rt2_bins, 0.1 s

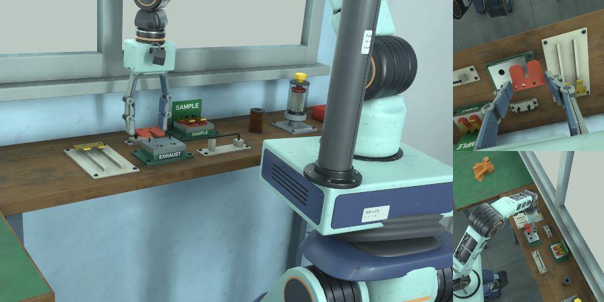R 410 292 83, 1 1 -100, -22 98 0, 68. Camera -705 610 454, 85 -40 -35, -39 -92 8

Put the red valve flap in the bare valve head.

0 131 117 126 127 128 128 135
